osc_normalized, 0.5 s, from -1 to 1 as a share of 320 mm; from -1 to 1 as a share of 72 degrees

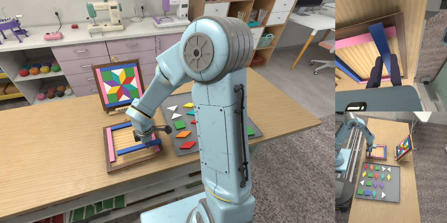R 399 134 939, -1 -1 -100, -100 -5 1, 18. Base. Head -17 45. Camera 18 161 1507, 68 -21 -71, -29 -96 0

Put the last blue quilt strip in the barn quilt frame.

[-0.063, 0.096, -0.040, 0.000, 0.000, 0.000, 0.77, 0.000, 0.000, 0.000, 0.000, 0.000]
